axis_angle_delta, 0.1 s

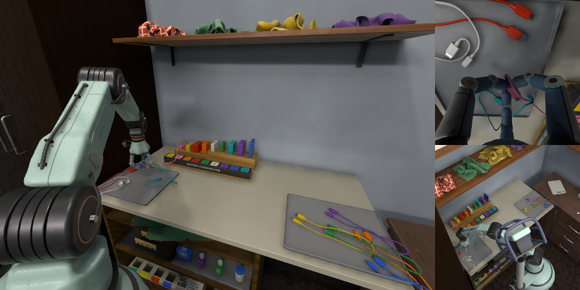R 519 322 49, -1 0 -100, 90 -44 -1, 10, tips 0 -7 131, 15 9 132, -14 6 131. Base. Camera -144 -360 551, 85 35 -40, 38 -93 0

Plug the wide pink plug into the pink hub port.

position: 0.0 0.0 0.6; rotation: -0.69 0.70 -0.17 0.1; gripper: 0.0; thumb: 0.0 0.5 -0.4; index: -1.0 -0.6 -0.6; middle: 0.9 -0.3 -0.5
base: 0.0 0.0 0.0
